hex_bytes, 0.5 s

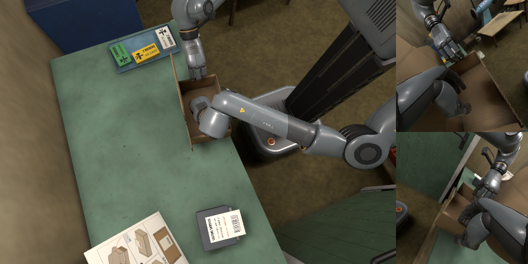R -3 761 478, 4 100 -2, 19 -2 -98, 29, tips 17 23 123, 26 69 125, 6 69 124, -15 70 121. L 14 766 300, 0 100 -1, 39 -1 -92, 33, tips 17 -21 124, 26 -71 125, 6 -70 124, -15 -71 121. Base. Camera 1657, -1 96 29, 100 1 0

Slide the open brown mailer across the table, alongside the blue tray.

803806801800800800A3780080080080080080080081780C80080080085BC2176D7F888F9B1B148007DC7FE7FA80B7FD800803800800800800800800800
